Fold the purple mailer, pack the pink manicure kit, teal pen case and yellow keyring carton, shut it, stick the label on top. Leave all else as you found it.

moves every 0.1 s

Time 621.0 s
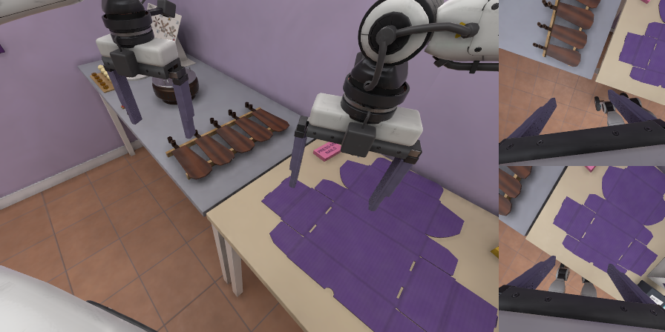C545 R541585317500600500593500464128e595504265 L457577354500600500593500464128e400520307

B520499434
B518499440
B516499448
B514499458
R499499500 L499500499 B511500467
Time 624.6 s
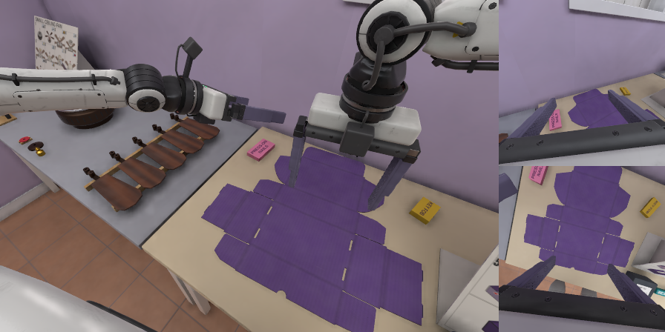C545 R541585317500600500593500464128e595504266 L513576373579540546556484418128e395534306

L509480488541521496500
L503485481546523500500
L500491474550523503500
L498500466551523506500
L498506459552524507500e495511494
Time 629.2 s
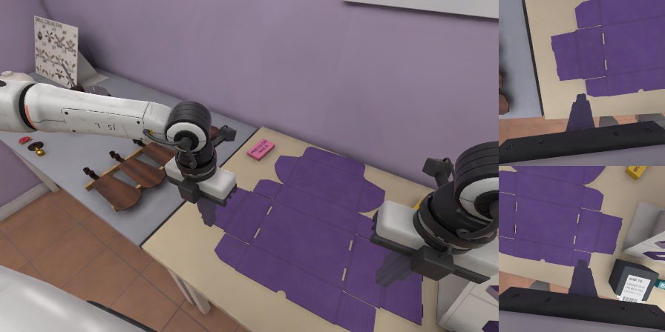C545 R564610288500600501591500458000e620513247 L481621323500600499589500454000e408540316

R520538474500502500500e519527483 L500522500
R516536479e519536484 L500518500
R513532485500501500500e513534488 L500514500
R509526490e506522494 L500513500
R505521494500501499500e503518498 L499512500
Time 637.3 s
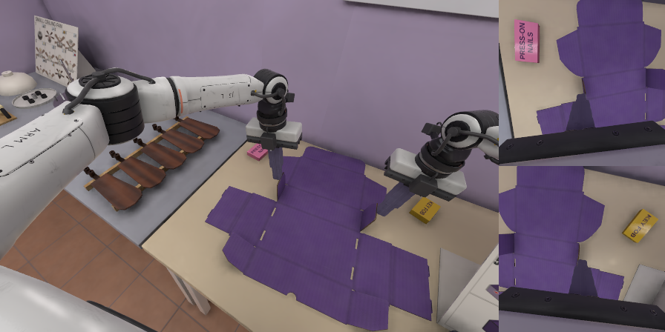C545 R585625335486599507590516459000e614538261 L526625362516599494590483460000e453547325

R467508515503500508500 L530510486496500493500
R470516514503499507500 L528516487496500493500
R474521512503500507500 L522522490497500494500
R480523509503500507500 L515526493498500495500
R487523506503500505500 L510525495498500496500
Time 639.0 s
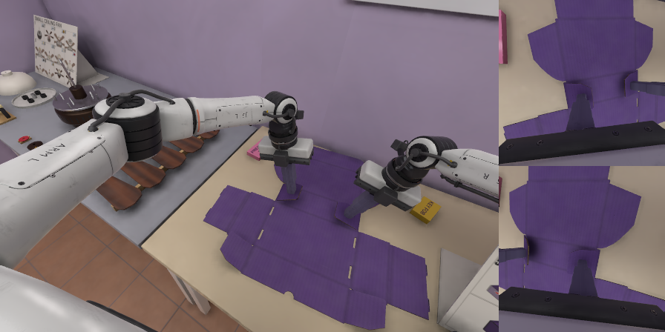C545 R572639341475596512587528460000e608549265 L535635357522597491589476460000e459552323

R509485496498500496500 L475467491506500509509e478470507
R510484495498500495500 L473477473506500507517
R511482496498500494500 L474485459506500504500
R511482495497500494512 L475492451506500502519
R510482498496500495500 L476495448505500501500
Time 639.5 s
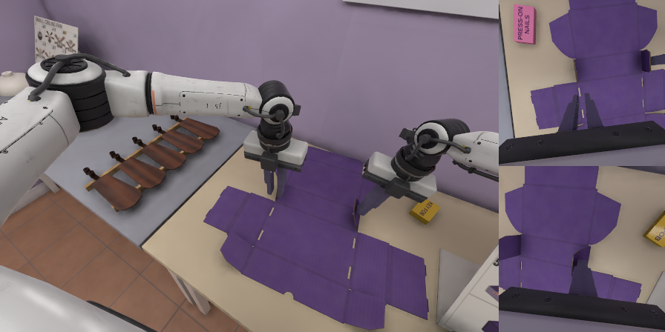C545 R578630338485599507590517459000e609542264 L520622343509599504591493459026e441541325

R509484500494500495523 L476495447505500501509
R508486503494500495500 L476495448505500500500
R508486504494499496511 L477496449504500500507
R507490504494499497500 L480496454504499501500
R505494505495500497511 L483496461503499501503
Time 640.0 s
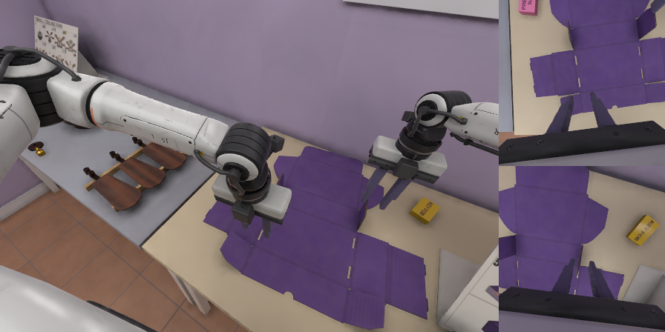C545 R583623339492600498591506459034e602539270 L509620318509599514591497459042e430539324

R504497505495500497500 L486497469502500501500e500496500
R503497505496500498500 L489498477502500501500
R501498503497500499500 L494499487
hold
R500500501 L500501499
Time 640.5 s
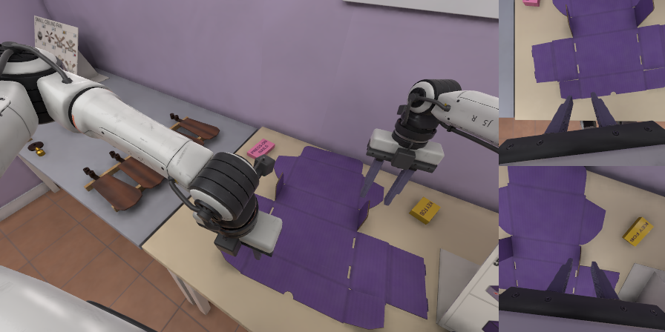C545 R584621341495599490591500459045e594540274 L503618306508598518591500459045e431537324

hold
hold
R500500489501500499460 L496502504498500500460
R499499477502500499460 L491504508497500501460
R497499466503500499460 L488505509497500501460
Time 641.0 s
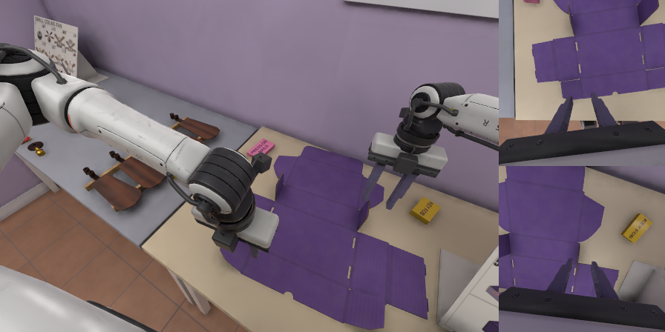C545 R584621338497600491591499459045e601537270 L502619307508598516591500459045e428538323

R495499458503500499500e538481470 L487505510497500501500
R495499450502500499500 L485506512496500501469
R494498445502500499471 L484507514495500502500
R494499442502500499500 L483508515495500502500
R494502442502500500500 L483508514495500502500
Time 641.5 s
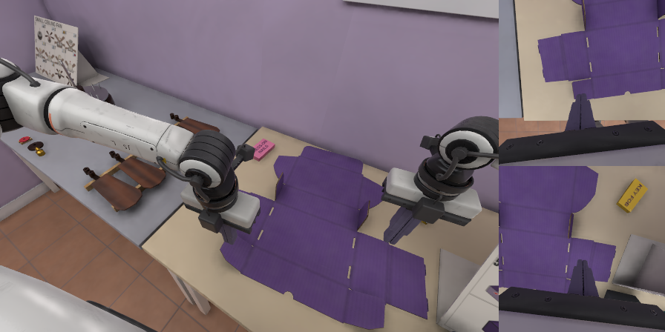C545 R581620310500600499591500458000e621529252 L493623314505600508591499459000e417539320

R494506442501500500500 L484509514495500502500
R494510445e517499470 L485510513496500502500
R494514451 L488511510497500501500
R495515460 L492511507498500501500
R497518473 L495512505
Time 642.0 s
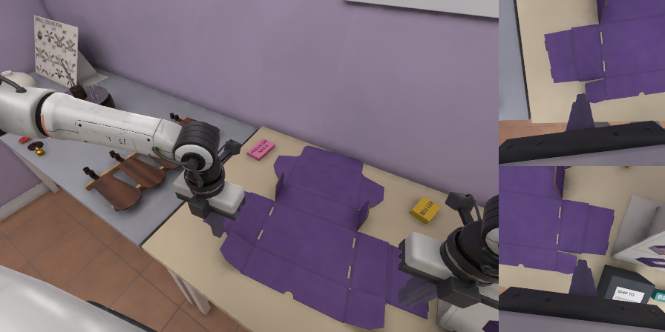C545 R578626283500600501591500458000e630529236 L486628320502600500591498459000e412541317

R498522486 L496513503499500500500
R499526494 L498516502
R499528499500499500500 L500519501
R499522500 L502517500
R498513501 L503512499e507501503
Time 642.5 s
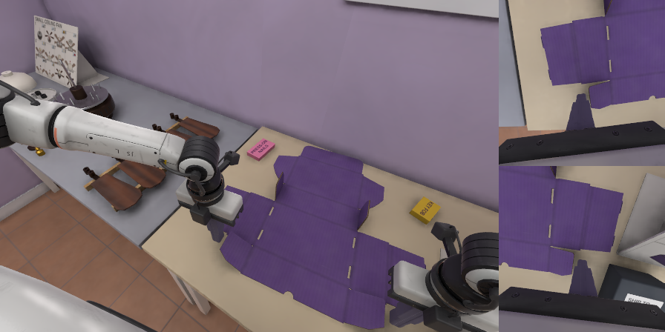C545 R577639279500600500591500459000e630536238 L485636321502600499591498459000e413545317

R495506503 L505506497e507501503
R492501504500500501500 L507500497e507500503
R490491505501500502500 L508495496500500499500e505499502
R488483505502500504500 L509490496499500498500
R485481507503500505500 L513486494498500496500
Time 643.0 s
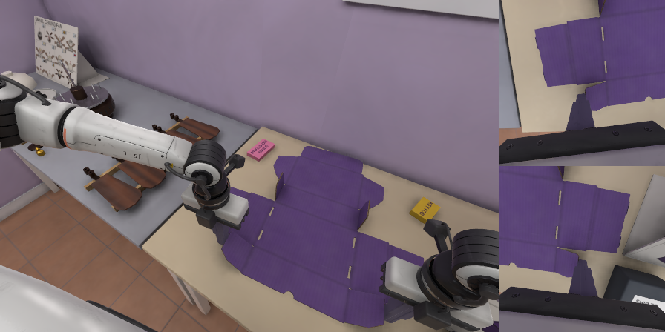C545 R574638281498600501591502459000e629536240 L488637319503600499591497459000e415544319

R483483508502500505500 L517485492498500495500
R479485510502500506500 L521486490497500494500
R476488511503500507500e497496505 L524488489497500494500
R474491512503500507500 L526490488497500493500
R473494513503500506500 L528493488497500493500
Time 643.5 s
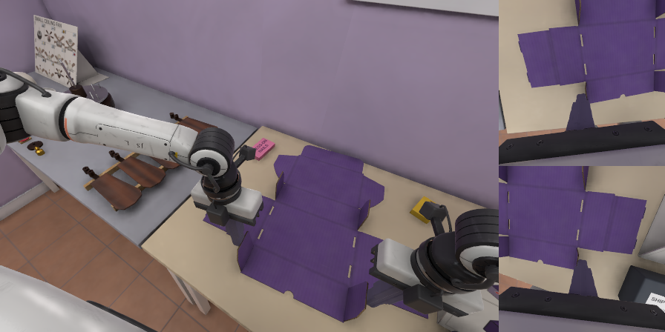C545 R562628286486599506590515459000e628533242 L500628314514599494590485460000e418543320

R471499513504500507500 L528500487497500493500e513504504
R472506513504500508500 L529506487497500492500e513508503
R476514511503500508500 L525514489497500492500e509513501
R480519509503500507500 L519520491497500493500e506515500
R486521506503500504500 L512522494498500495500
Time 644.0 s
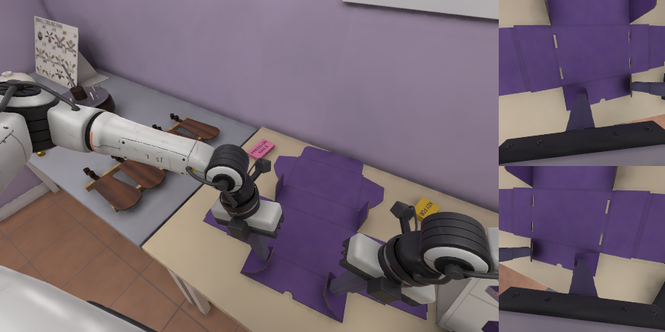C545 R548634292474596511587529460000e624539248 L513634308526596489587472461000e424549321

R492521504502500502500 L508520497
R497518502 L504517499
R499514500 L501514499
R500508499 L500508499
hold
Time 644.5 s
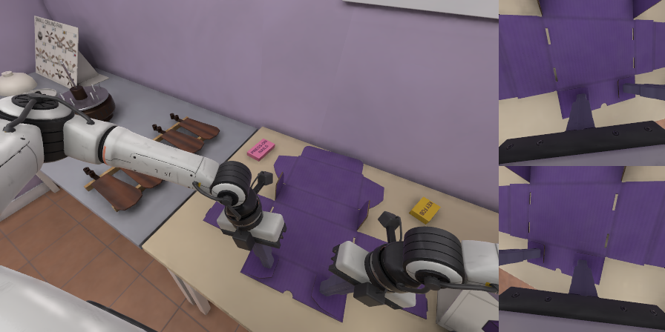C545 R546641294472595513587531461000e623544250 L516641307528595488587469461000e426553321

hold
R507494496497501497500 L495499502500500502500
R515483492496501493500 L491493504501501504500
R521470490495500490500 L489489505502501505500
R523462493495500489511 L490486505502500504500
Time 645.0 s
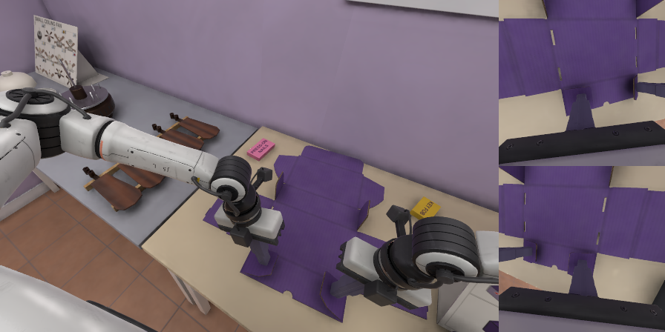C545 R551634290481598509589521459000e624538249 L513638308524597490588474460000e425551322

R526464510495500490500 L488483506502500505500
R529472528496500492525e492476508 L487480506503500506500
R529480542497500494500e489485513 L487478506503500507500
R527486549497500496534e487496517 L488478505504500506514
R525493552497500498500e484501520 L490481501506500505500
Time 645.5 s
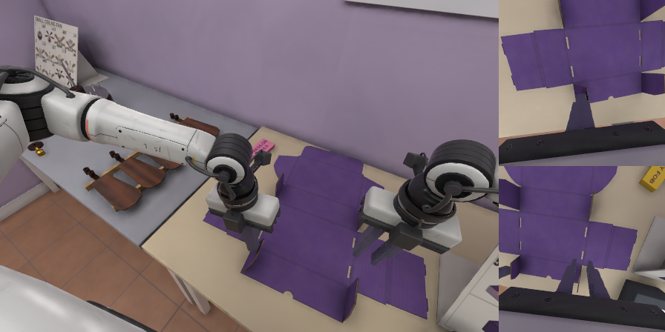C545 R566620306494600502591506458034e620529253 L506628311514599495590485459000e424543322

R525498552497500498505 L491485497508500504527
R524501551496500498500 L492486495509500503500
R523502549496500499504 L493486495509499502518
R520503544496500500500 L495490495507499502500
R518503537497500499500 L497494495506500501509
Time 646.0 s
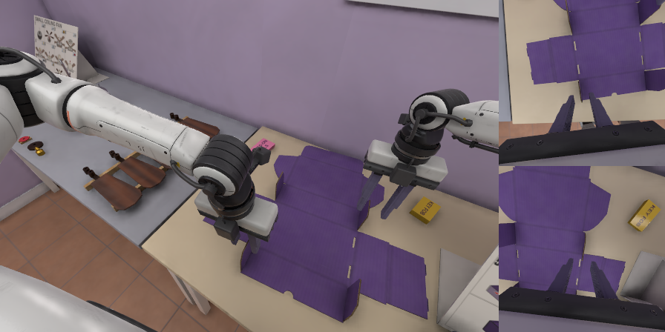C545 R578620333495600493591502458043e605535268 L502620309509599511591496458037e426538323

R514503529498500499500 L497495495506500500500
R510502521499500499500 L497495495505500500500
R505501512 L499497497
R502501505501500499503 L500499499501500501500
hold
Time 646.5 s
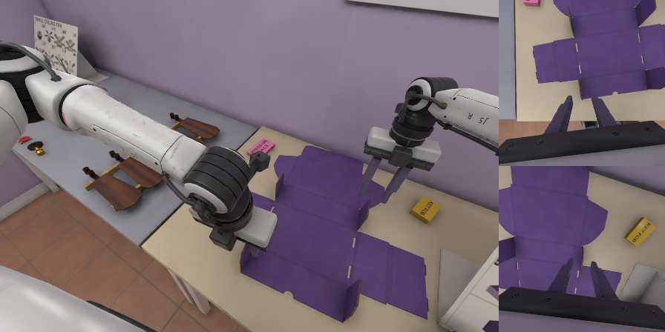C545 R582620342495599490591500458043e593540275 L501618307508598518591500458046e428537323

L500500499500500500500
hold
hold
hold
hold
R500510500500500500490 L501511501499500500490
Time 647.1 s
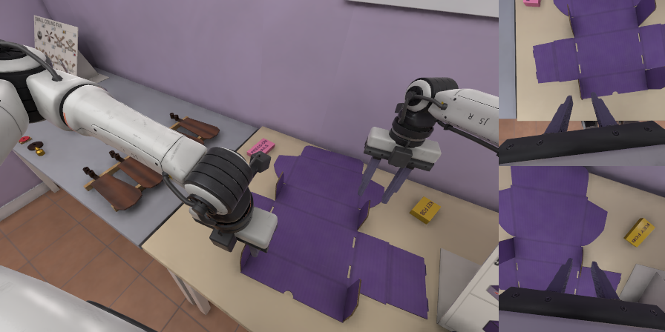C545 R582620342495599491591500458046e593540275 L501618307508598518591500458046e428537323

R499520499 L501522502
R499524498 L502524503e505509501
R499521498 L502520503e506508500
R499516499 L501515503
R499511499500499500464 L500511502500500500464
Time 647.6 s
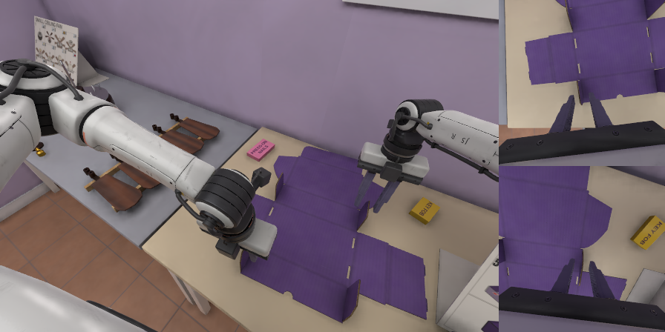C545 R582631341495599491591500458036e591546275 L502628308508598517591500458036e429543324

R499507499 L500507501
hold
hold
R500500500501501499500 L500500501499500500500
R498498498505501497500 L498499503495500502500
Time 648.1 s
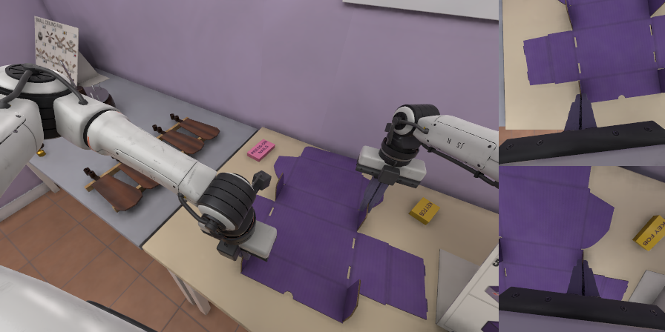C545 R582633341496599491591500459002e592547275 L502631309508598517591500458002e430543324

R495497495509501495500 L496497506491501504500
R492496492511502495500 L495496507489501506500
R490495489513502494500 L494495508487502507500
R488495487515502493500 L493495510485502508500
R486495486516502493500 L493495511484502509500
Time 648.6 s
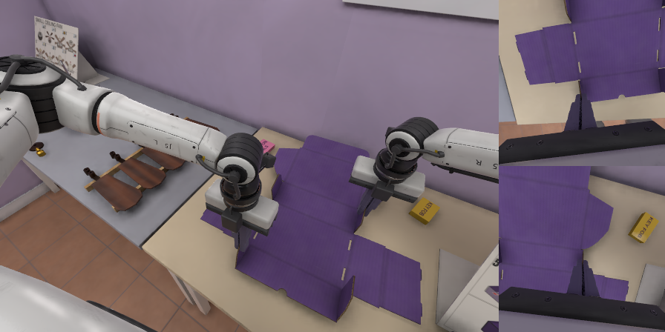C545 R578630337508599514589499455002e606536267 L499628313497600494589500455002e429541324

R485496485516502492500 L494495512484502509500
R485496485516502492500 L495496512484502509500
R484497485515501492500 L496497512484501509500
R483499485515501491500 L496498513484501509500
R483499485515501491500 L496499513485501509500
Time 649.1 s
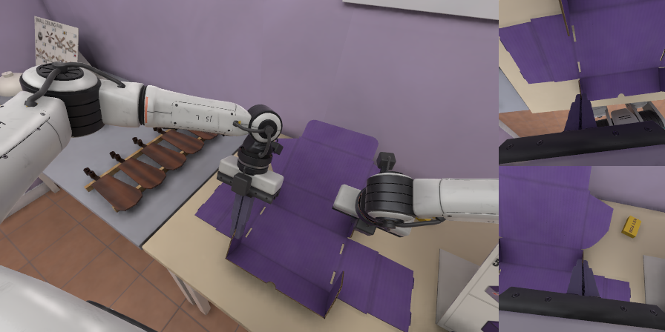C545 R570628329526586544587499450002e607530266 L496626319478590462587500450002e441544325

R482501484514501492500 L496500513486501509500
R483501485514501492500 L498502513487501508500
R487502490509500495500e482510512 L501504513500501500500
L505507513515500492500
L508510515524499486500
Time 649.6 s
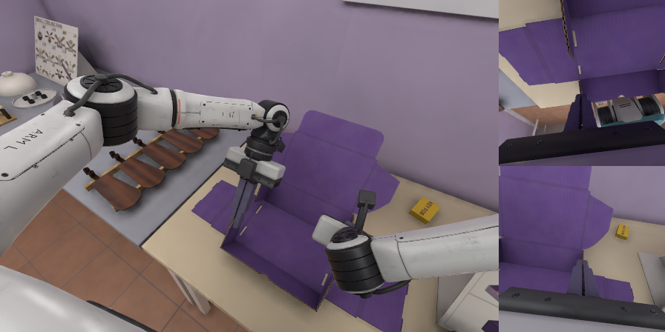C545 R565626324538570560585500447002e599534272 L495626324471584454584500446003e450547326

L509511516525498485500e461482501
L509512515525498485500
L508513514524498485500
L507514514524498485500
R495503499 L507514512523498486500
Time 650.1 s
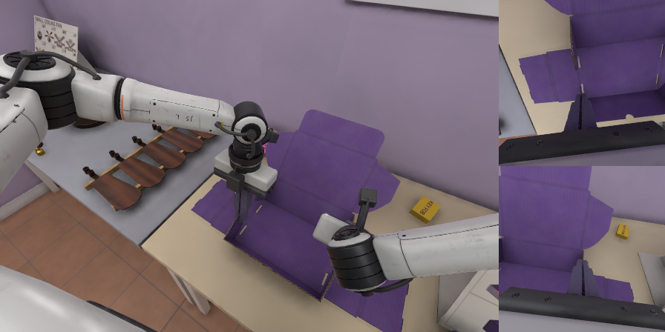C545 R565626324537571560585500447002e599533272 L499628330493599489585500447003e431540324

R492504494497499501500 L506514510
R489506489496499502500 L506515509502499499500
R487509486495498503500 L505517509493498505500
R486512485493497505500 L506515507490498507500
R486515485 L506510504493499504500
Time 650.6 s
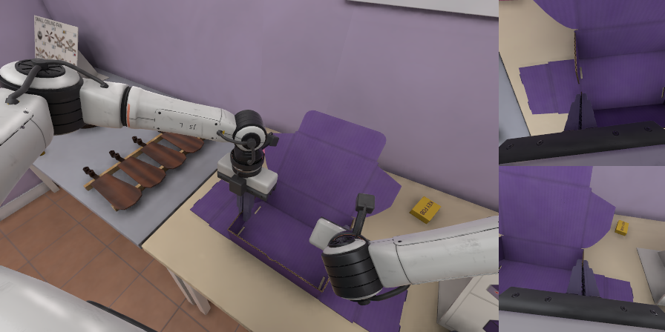C545 R562626320537572558584501446003e598534273 L501634335495599491585500447002e436543325

R487517485495497502500 L504506502
R489518487501497498500
R491517490507497495500 L503504502
R493516493510498492500
R495515496510498492500
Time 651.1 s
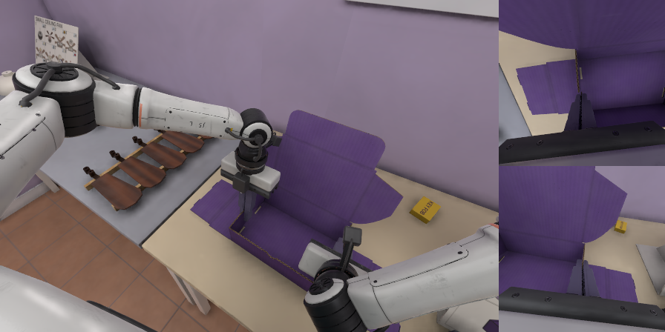C545 R559630315542561567585500447003e590543277 L502635336493599489585500447002e438544326

R497512499506498496500
R498510501
R499509502497499501500
hold
L503504502502498499514
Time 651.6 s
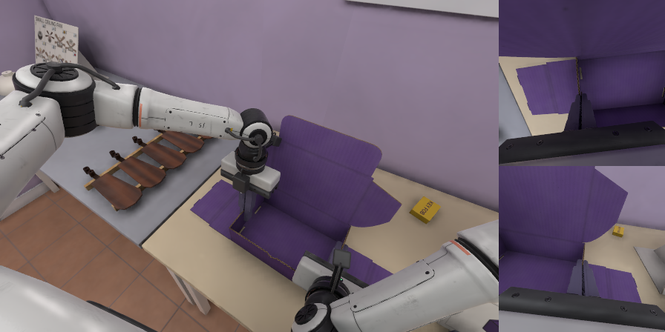C545 R558631314544554572585500447002e586548278 L502635336493599489585500447002e438544326

hold
hold
hold
hold
hold
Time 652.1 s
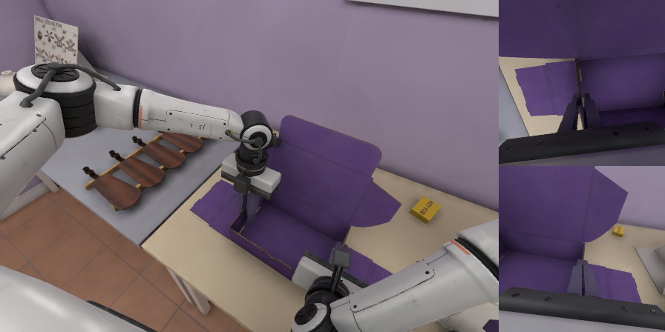C545 R558631314544554572585500447002e585548278 L502636336494599490585500448016e438544325

L500499501501500499540
L500487500503501498540
L499472500505502497540
L499466499506497497529
L498470499505489497500
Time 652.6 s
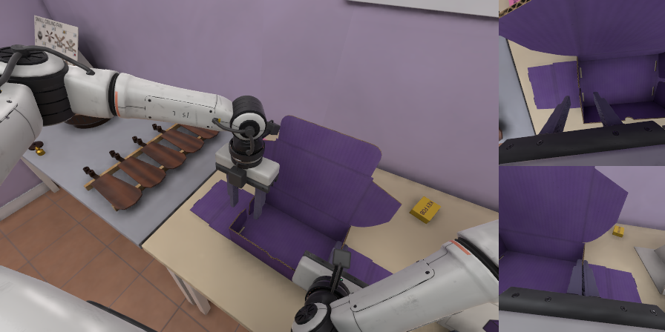C545 R558631314544554572585500447002e586548278 L502624335499600499587501451068e432538325

L499481500503475498500
L500491501501460500500e496492499
L501498501499451500500e500494500
L502500502499448500500
L502502504499447500500
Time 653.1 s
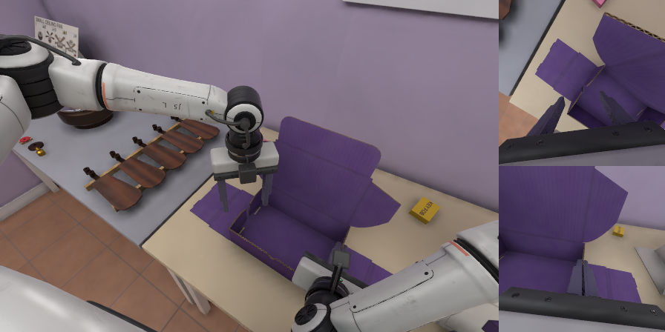C545 R558632314544554572585500447002e585548278 L502621335500600500596500529085e430535324

L504502506500447500496
L505504508500453500500
L505507509500461500500
L504509506500476500500
L502510502
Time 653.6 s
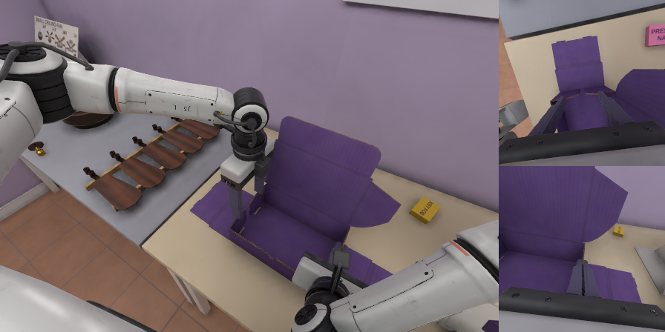C545 R558632314544554572585500447002e585548278 L504623338500600500557500582081e432537325

L500510501
R499508502497499501518 L500509501
L500506501
L500506501
hold
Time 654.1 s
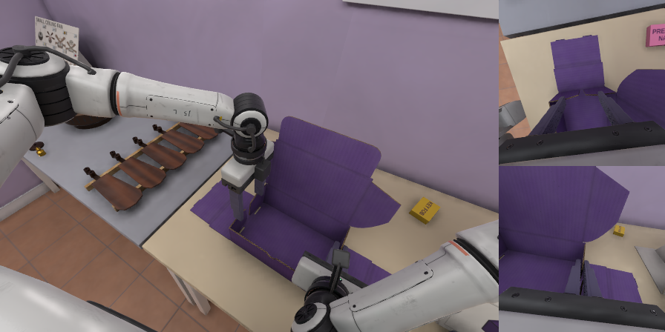C545 R558632314543555571585500448018e585548278 L504625338501600501556499583080e432539325

hold
hold
R501500500 L498507500498500501494
R500488499 L498508499
R498472498 L498509499498500501489
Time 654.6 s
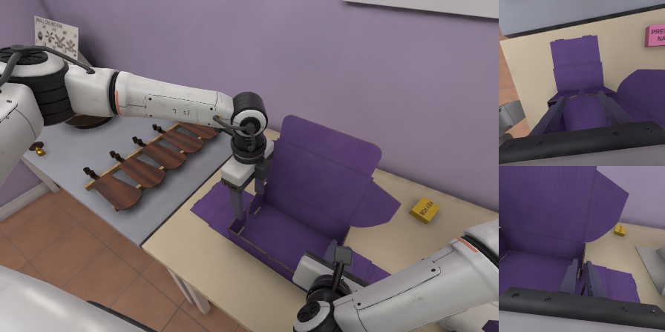C545 R557629313543556571586500448020e586547278 L504625338501600501556499583078e432538325

R498463497 L497510498
R499464495499500500486 L498508498499500501495
R509478490493501504500 L498509498
R521494482486501509480 L498508498
R531502475480502512500
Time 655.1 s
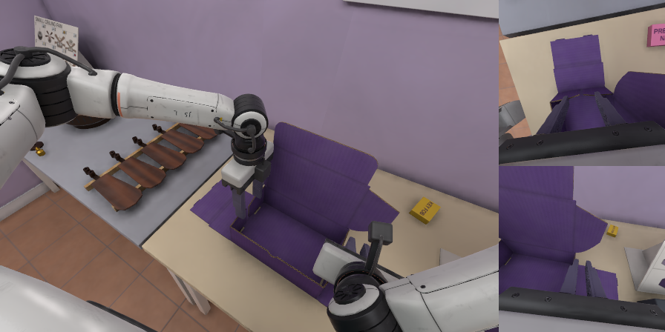C545 R563617306538570561585500448006e598532273 L504626338500600501556499583064e432539325

R534505470477502515500
R534509467475502516500
R535515466474502517500
R534519467475502517500e542507436
R533521468476502516500e533521443
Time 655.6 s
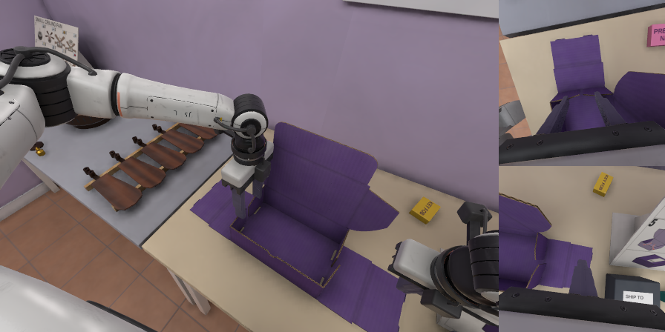C545 R581624288513597521583500444000e627525241 L504626338500600501556499583064e432539325

R528525472479501514500e521524459
R521528478484500511500
R513528486490500506500
R506524494495500502500
R502515499
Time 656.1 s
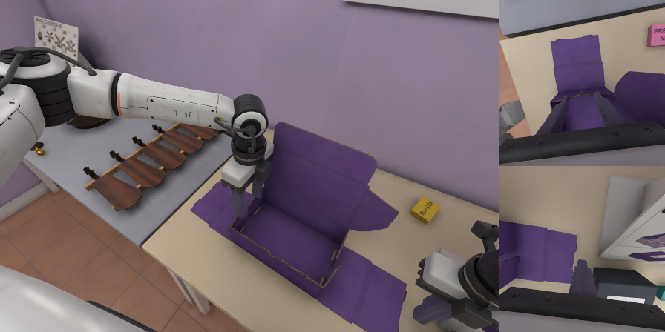C545 R590638280499600500583500444000e633534230 L504626338500600501556499583064e432539325

hold
hold
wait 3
R499500501
hold
R500500501
